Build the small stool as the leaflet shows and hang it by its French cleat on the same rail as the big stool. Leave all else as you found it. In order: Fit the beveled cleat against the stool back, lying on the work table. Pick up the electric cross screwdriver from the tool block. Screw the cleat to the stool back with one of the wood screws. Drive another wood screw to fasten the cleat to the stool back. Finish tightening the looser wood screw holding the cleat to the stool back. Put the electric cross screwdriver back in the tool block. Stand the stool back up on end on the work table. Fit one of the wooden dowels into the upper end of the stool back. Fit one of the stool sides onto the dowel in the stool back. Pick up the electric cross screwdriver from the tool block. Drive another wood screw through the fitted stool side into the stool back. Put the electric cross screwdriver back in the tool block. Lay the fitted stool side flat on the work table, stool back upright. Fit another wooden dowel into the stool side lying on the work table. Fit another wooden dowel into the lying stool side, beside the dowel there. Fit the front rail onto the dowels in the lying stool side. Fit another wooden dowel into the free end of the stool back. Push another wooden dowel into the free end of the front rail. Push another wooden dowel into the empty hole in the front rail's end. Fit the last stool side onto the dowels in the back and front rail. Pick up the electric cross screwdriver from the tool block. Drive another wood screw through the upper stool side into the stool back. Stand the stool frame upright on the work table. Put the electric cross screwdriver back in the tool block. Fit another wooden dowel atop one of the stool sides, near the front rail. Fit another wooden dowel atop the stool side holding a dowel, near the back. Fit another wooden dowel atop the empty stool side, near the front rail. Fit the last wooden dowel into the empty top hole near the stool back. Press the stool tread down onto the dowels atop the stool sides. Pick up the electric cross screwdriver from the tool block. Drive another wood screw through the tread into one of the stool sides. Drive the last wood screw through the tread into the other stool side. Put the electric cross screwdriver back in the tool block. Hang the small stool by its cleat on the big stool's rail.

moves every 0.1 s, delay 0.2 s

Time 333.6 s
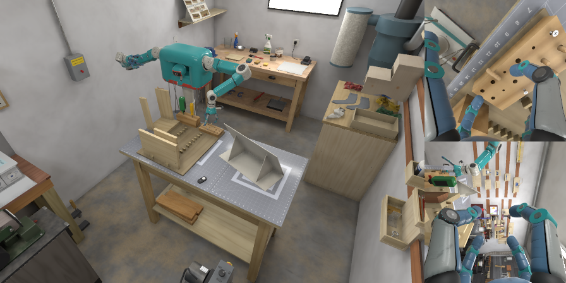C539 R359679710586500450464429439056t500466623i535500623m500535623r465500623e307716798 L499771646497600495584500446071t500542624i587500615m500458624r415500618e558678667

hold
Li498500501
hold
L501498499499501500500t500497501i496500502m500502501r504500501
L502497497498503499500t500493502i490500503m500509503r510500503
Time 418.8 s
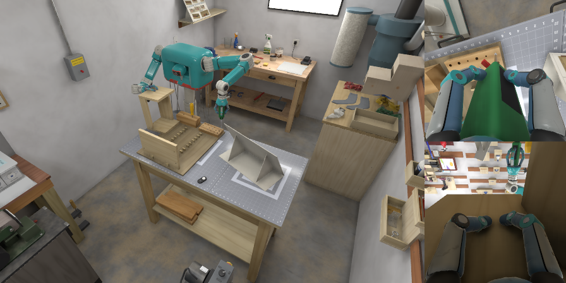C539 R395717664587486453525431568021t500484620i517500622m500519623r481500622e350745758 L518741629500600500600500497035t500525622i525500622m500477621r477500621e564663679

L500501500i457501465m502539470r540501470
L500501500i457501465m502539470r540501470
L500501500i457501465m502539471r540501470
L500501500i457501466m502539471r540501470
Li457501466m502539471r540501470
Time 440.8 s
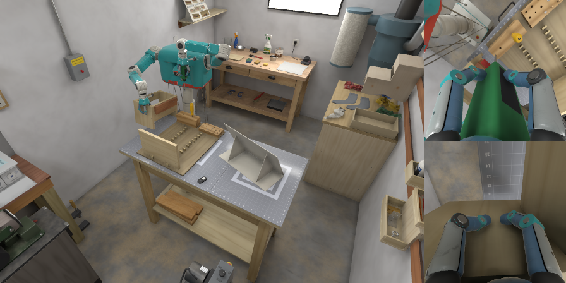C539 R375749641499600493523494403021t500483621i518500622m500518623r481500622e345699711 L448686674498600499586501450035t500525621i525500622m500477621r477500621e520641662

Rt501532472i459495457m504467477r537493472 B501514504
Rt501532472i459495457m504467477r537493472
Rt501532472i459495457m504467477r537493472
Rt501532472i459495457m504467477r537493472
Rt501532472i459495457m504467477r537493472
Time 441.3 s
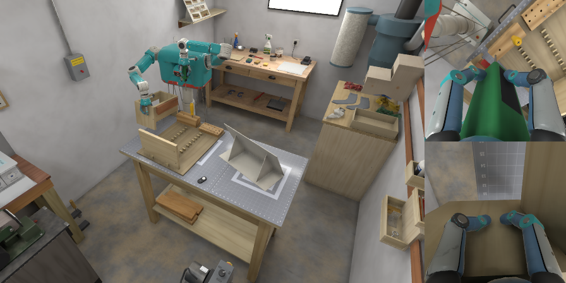C539 R378749640499600493526494404021t500483621i518500622m500518623r481500622e346699709 L450686675498600499588501452035t500525621i525500622m500477621r477500621e523641664

Rt501532472i459495457m504467477r537493472
Rt501532472i459495457m504468478r536493473
Rt501532472i459495457m504468478r536493473
Rt501532472i459495457m504468478r536493473
Rt501532472i459495457m504468478r536493473
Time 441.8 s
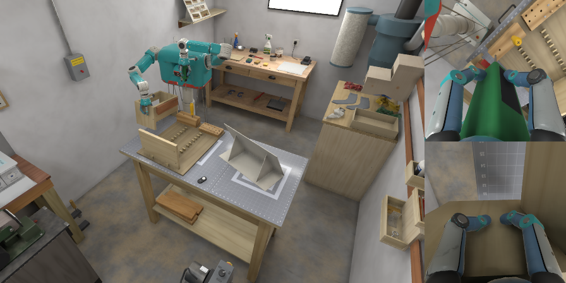C539 R378749640499600493526494404021t500483621i518500622m500518623r481500622e346699709 L450686674498600499588501452035t500525621i525500622m500477621r477500621e523641664

R501498502500500500500t501532472i459495457m504468478r536493473 B500500500
R502499501t501532472i459495457m504468478r536493473 L500500501
R505500502502501498500t501532472i459495457m504468478r536493473 L500505502
R505501501t501531472i459495457m504468478r536493472 L497515499
R505501500503501497500t501531472i459495457m504468478r536493472 L494525494
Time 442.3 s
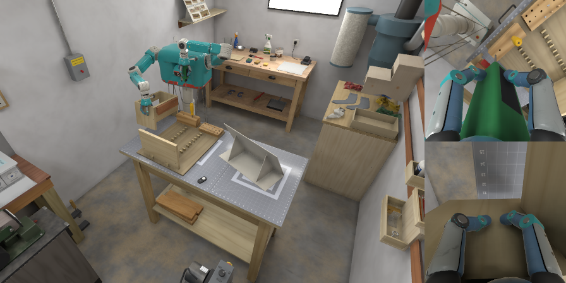C539 R378750639498600491527492404021t500483621i518500622m500518623r481500622e347699709 L450687675498600499588501452035t500525621i525500622m500477621r477500621e523641665

R504499500t501531472i459495457m504468478r536493473 L492535492
R502497502502502498500t501531472i459495457m504468478r536492473 L490543492
Ri459495457m504468479r536492473 L489547492e488521487
Ri459495457m504468479r536492473 L489548491e487522488
Rt501531472i459495457m504468479r536492473 L491544492e488523489
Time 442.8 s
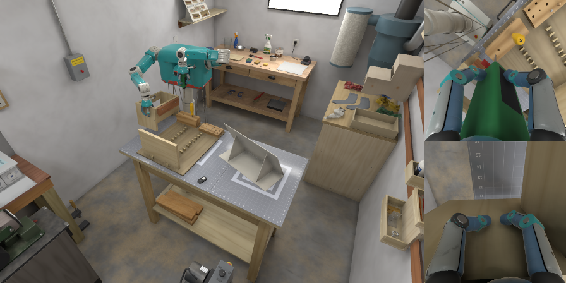C539 R380752639499600494526494404021t500483621i518500622m500518623r481500622e349700708 L446703671498600500588501452035t500525621i525500622m500477621r477500621e519649659

Rt501531472i459495457m504468479r536492473 L494538495e491520491
Rt501531472i459495457m504468479r536492473 L497525499e494513495
Rt501531472i459495457m504468479r536492473 L500509501e499506498
R501495502t501531472i459495457m504468479r536492473 Le500501500
Rt501531472i459495456m504468479r536492473 L501496502
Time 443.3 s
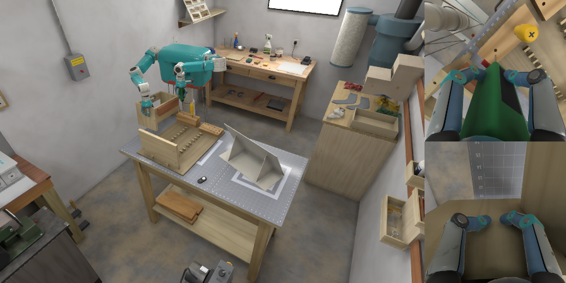C539 R380752639499600494526494404021t500483621i518500622m500518623r481500622e349700708 L442726667498600500588502452035t500525621i525500622m500477621r477500621e513659654

Rt501531472i459495456m504469479r536492473
Rt501531472i459495456m504469479r536492473
Rt501531472i459495456m504469479r536492473 L501498502
R502495501t501531472i459495456m504469479r536492473 L502501502
Rt501531472i459495456m504469479r536492473 L503505502500499500500
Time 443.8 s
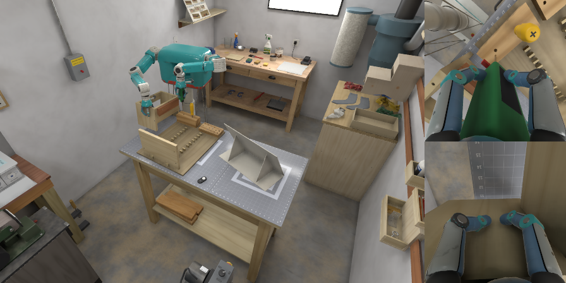C539 R380752639499600494526494403021t500483621i518500622m500518623r481500622e349700708 L442726667498600500588502452035t500525621i525500622m500477621r477500621e513660654

Rt501531472i459495456m504469479r536492473 L503509502
Rt501531472i459494456m504469479r536492473 L503511502
Rt501531472i459494456m504469479r536492473 L502509503499500501500
Rt501531472i459494456m504469479r536492473 L501505502499500501500
Rt501531472i459494456m504469480r536492474 L501501502
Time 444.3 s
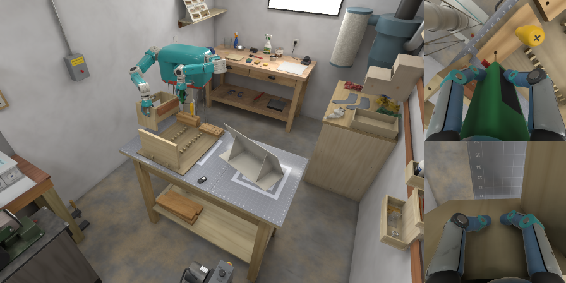C539 R380752639499600494525494403021t500483621i518500622m500518623r481500622e349700708 L443731667498600500588502452035t500525621i525500622m500477621r477500621e513662653

Rt501531472i459494456m504469480r536492474
Rt501531472i459494456m504469480r536492474
Rt501531472i459494456m504469480r536492474
Rt501531472i459494456m504469480r536492474 L501498502
Rt501531472i459495456m504469480r536492474 L501500502
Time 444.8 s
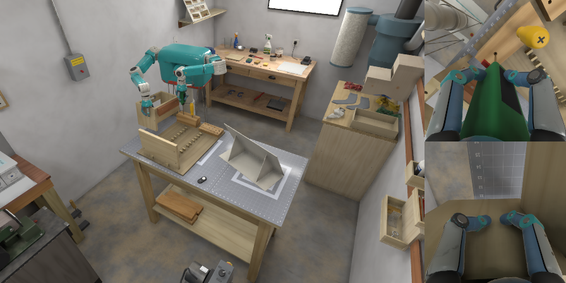C539 R380752639499600494525494403021t500483621i518500622m500518623r481500622e349700708 L443733667497600499588502452035t500525621i525500622m500477621r477500621e513663653

Rt501531472i459495456m504469480r536492474 L501502501
Rt501531472i459495456m504469480r536492474 L501502501
Rt501531472i459495456m504469480r536492474 L501502502
Rt501531472i459495456m504469480r536492474 L501503502
Rt501531472i459495456m504469480r536492474 L501503502
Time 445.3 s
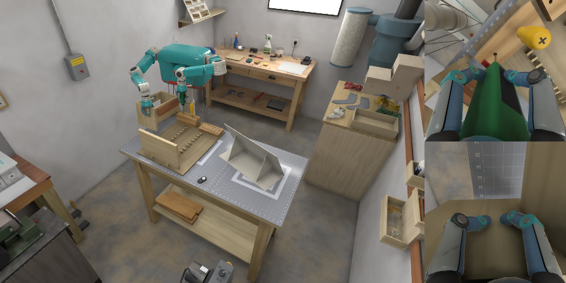C539 R380752639499600494525494403021t500483621i518500622m500518623r481500622e349700708 L443734667497600499588502452035t500525621i525500622m500477621r477500621e513664653

Rt501531472i459495456m504469480r536492474 L500503501
Rt501531472i459495456m504469480r536492474 L500503502
R501498502500500500500t501531472i459495456m505469480r536491474 L501497502
Rt501531472i459495456m505469480r536491474
Rt501531472i460495456m505469479r536492473
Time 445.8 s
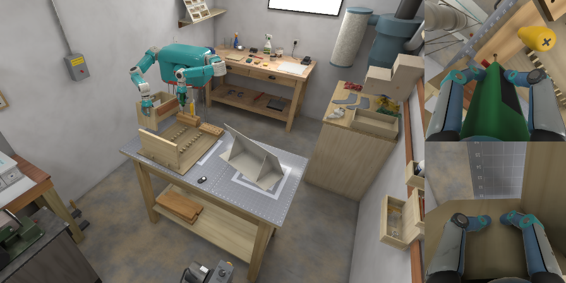C539 R380752639499600494525494403021t500483621i518500622m500518623r481500622e349700708 L443737667497600499588502452035t500525621i525500622m500477621r477500621e513665652

Rt501531472i460495456m504469479r536492473
Rt501531472i460495456m505469479r536492473
Rt501531472i460495456m505469479r536492473
R501496502t501531472i460495456m505469479r536492473
Rt501531472i460495456m505469479r536492473 L500499502
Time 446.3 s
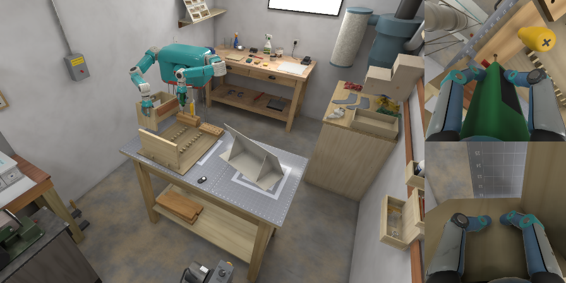C539 R380752638499600492526493404021t500483621i518500622m500518623r481500622e349700708 L443736667497600499588502452035t500525621i525500622m500477621r477500621e513665652

Rt501531472i460495456m505469479r536492473 L500500502
Rt501531472i460495456m505469479r536492473 L501501501
Rt501531472i460495456m505469479r536492473 L501501501
Rt501531472i460495456m505469479r536492473 L501501501
Ri460495456m505469479r536492473 L500501502
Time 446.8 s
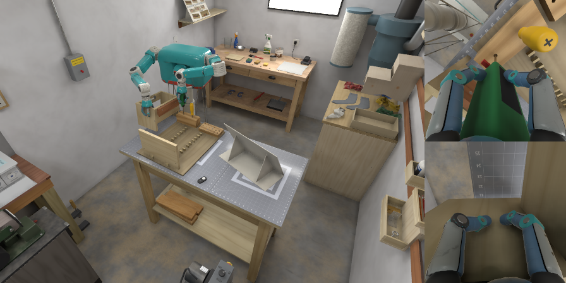C539 R380752638499600492526493404021t500483621i518500622m500518623r481500622e349700708 L443737667497600499588502452035t500525621i525500622m500477621r477500621e513666652

Ri460495456m505469479r536492473 L500500502
Ri460495456m505469479r536492473 L500500502
Ri460495456m505469479r536492473 L501501501
Ri460495456m505469479r536492473 L501501501
Ri460495456m505469479r536492473 L501500501
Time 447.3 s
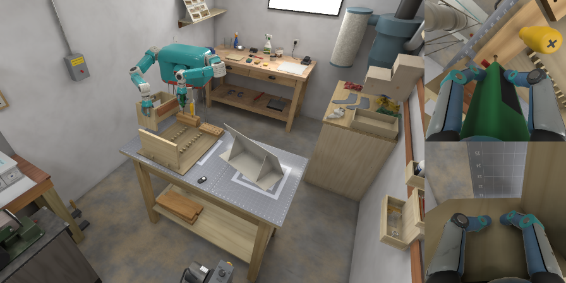C539 R380752638499600492526493404021t500483621i518500622m500518623r481500622e349700708 L443739667497600499588502452035t500525621i525500622m500477621r477500621e513667652

Ri460495456m505469479r536491473 L500500502
Ri460495456m505469479r536491473 L500501502
Ri460495456m505469479r536491473 L501501502
Ri460495456m505469479r536491473 L501501501
Ri460495456m505469479r536491473 L501501501
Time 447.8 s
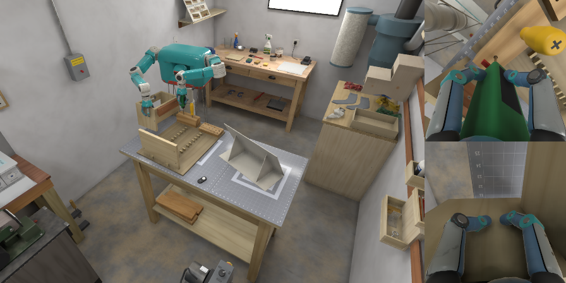C539 R380752638499600492526493404021t500483621i518500622m500518623r481500622e349700708 L443741667497600499588502452035t500525621i525500622m500477621r477500621e512668652

Ri460495456m505469479r536491473 L500501501
Rt501531473i460495457m505469480r536491474 L500500502
Rt501531473i460495457m505469480r536491474 L500500502
Ri460495456m505469479r536491473 L501501501
Ri460495456m505469479r536491473 L501501501
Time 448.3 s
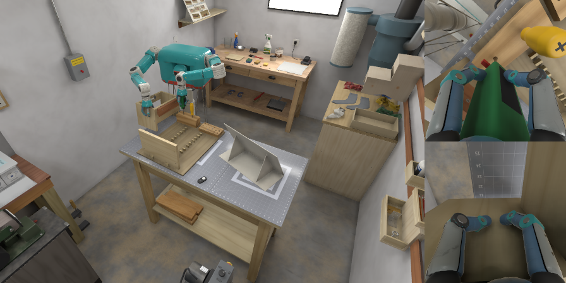C539 R380752638499600492526493404021t500483621i518500622m500518623r481500622e349700708 L443743667497600499588502452035t500525621i525500622m500477621r477500621e512669651

Ri460495456m505469479r536491473 L500500501
Rt501531473i460495457m505469480r536491474 L500500502
Rt501531473i460495457m505469480r536491474 L500500502
Ri460495456m505469479r536491473 L500500501
Ri460495456m505469479r536491473 L500501501
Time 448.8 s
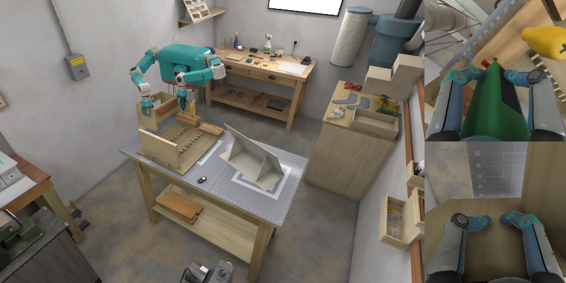C539 R380752638499600492526493404021t500483621i518500622m500518623r481500622e349700708 L443744667497600499588502452035t500525621i525500622m500477621r477500621e512670651

Rt501531473i460495457m505469480r536491474 L500501502
Rt501531473i460495457m505469480r536491474 L500500502
Rt501531473i460495457m505469480r536491474 L501500501
Ri460495456m505469479r536491473 L501500501
Ri460495456m505469479r536491473 L500500501
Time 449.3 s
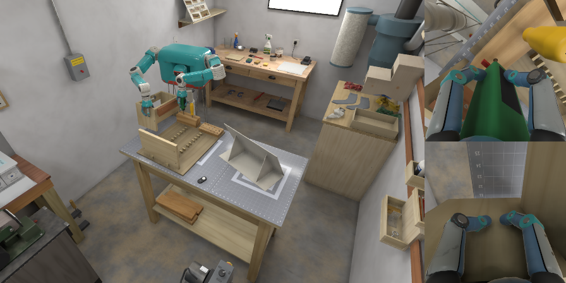C539 R380752638498600492526493404021t500483621i518500622m500518623r481500622e349700708 L442746667497600499588502452035t500525621i525500622m500477621r477500621e511671651

Rt501531473i460495457m505469480r536491474 L500500501
Rt501531473i460495457m505469480r536491474 L500500501
Rt501531473i460495457m505469480r536491474 L500500501
Rt501531473i460495457m505469480r536491474 L500500502
Rt501531473i460495457m505469479r536491474 L501500502
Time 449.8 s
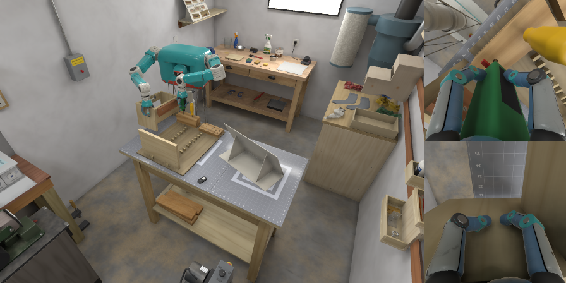C539 R380752638498600492526493404021t500483621i518500622m500518623r481500622e349700708 L442747667497600500588502452035t500525621i525500622m500477621r477500621e511672651

Rt501531473i460495457m505469479r536491474 L501500501
Rt501531473i460495457m505469480r536491474 L500500501
Rt501531473i460495457m505469480r536491474
Rt501531473i460495457m505469479r536491474 L500499501
Rt501531473i460495457m505469479r536491474 L500499501
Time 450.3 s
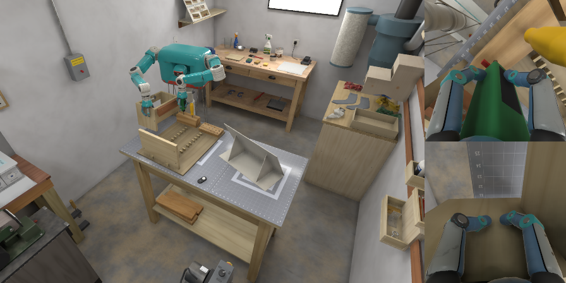C539 R380752638498600492526493404021t500483621i518500622m500518623r481500622e349700708 L442748667497600499588502452035t500525621i525500622m500477621r477500621e511673651

Rt501531473i460495457m505469479r536491474 L500500501
Rt501531473i460495457m505469479r536491474
Rt501531473i460494457m505469479r536491474 L500499502
Rt501531473i460494457m505469479r536491474 L500499502
Rt501531473i460494457m505469479r536491474 L500500501
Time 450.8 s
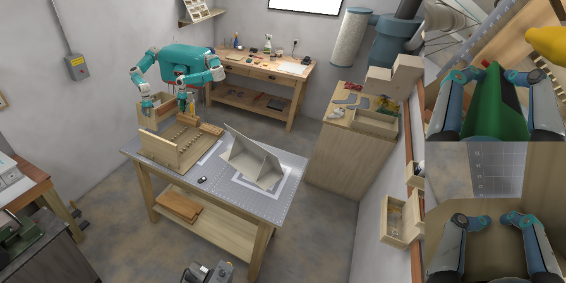C539 R380752638498600492526493404021t500483621i518500622m500518623r481500622e349700708 L442749667498600500588502452035t500525621i525500622m500477621r477500621e511673651

Rt501531473i460494457m505469479r536491474
Rt501531473i460494457m505469479r536491474 L500499501
Rt501531473i460494457m505469479r536491474 L500499501
Rt501531473i460494457m505469479r536491474 L500500501
Rt501531473i460494457m505469479r536491474
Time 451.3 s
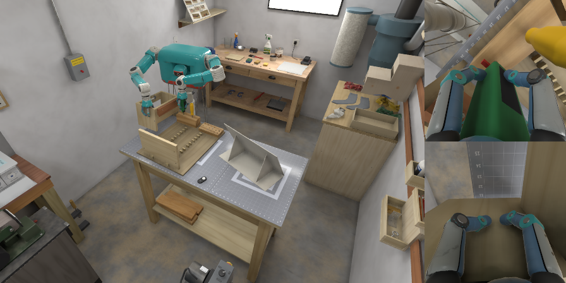C539 R380752639498600492525493404021t500483621i518500622m500518623r481500622e349700708 L442750667498600500588502452035t500525621i525500622m500477621r477500621e511674651

Rt501531473i460494457m505469479r536491474
Rt501531473i460494457m505469479r536491474
Rt501531473i460495456m505469479r536491473 L501499501
Rt501531473i460494457m505469479r536491474 L500498501
Rt501531473i460494457m505469479r536491474
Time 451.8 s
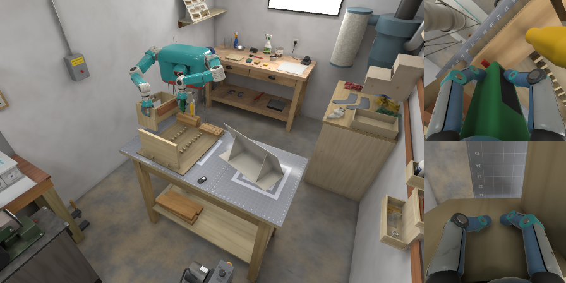C539 R380752639498600492525493404021t500483621i518500622m500518623r481500622e349700708 L442750667498600499588502452035t500525621i525500622m500477621r477500621e511674651

Rt501531473i460494457m505469479r536491474 L499497501
Rt501531473i460494457m505469479r536491474
Rt501531473i460494457m505469479r536491474 L499499501
Rt501531473i460494457m505469479r536491474
Rt501531473i460494457m505469479r536491474 L500500502
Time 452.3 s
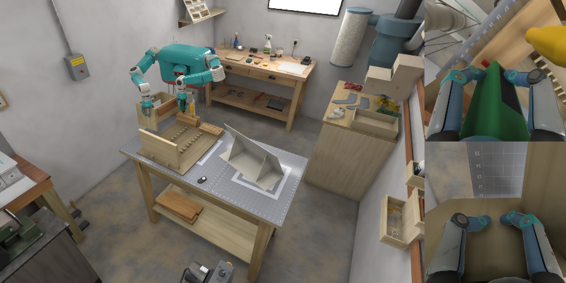C539 R380752638498600492525493404021t500483621i518500622m500518623r481500622e349700708 L442750667498600500588502452035t500525621i525500622m500477621r477500621e510674651

Rt501531473i460494457m505469479r536491474
Rt501531473i460494457m505469479r535491474 L500499503
Rt501531473i460494457m505469479r535491474 L501498503
Rt501531473i460494457m505469479r535491474
Rt501531473i460494457m505469479r535491474 L501497503
